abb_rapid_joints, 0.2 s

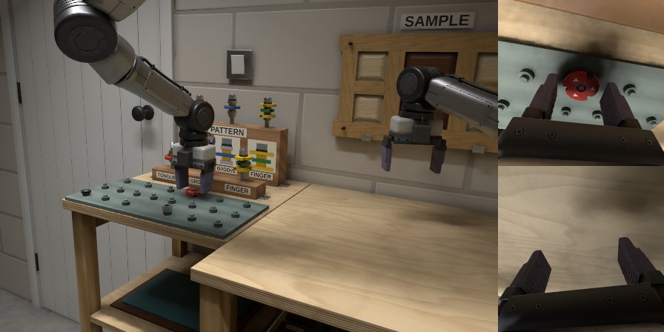R joints -13 8 -32 122 0 -106 32, 251 -99 129, 0 0 -100, 0 -100 0, 94. L joints 6 57 -49 96 46 -61 12, 320 394 38, 0 0 -100, -40 -92 0, 60. Torso joints 774. Base. Camera -631 189 325, 97 7 -24, 8 -100 3
T_ROB_R: MoveAbsJ [-13.5,8.2,-31.6,121.6,-0.2,-105.9,32.5], vmax, fine, tool0;
T_ROB_R: g_MoveTo 94.0;
T_ROB_L: MoveAbsJ [6.5,56.6,-49.4,96.4,45.9,-60.6,12.3], vmax, fine, tool0;
T_ROB_L: g_MoveTo 60.5;
Set_torso [773.8];
Set_base [0.0,0.0,0.0];

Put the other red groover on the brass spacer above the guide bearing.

T_ROB_L: MoveAbsJ [6.5,55.6,-49.7,94.6,45.5,-59.8,11.8], vmax, fine, tool0;
T_ROB_L: g_MoveTo 53.5;
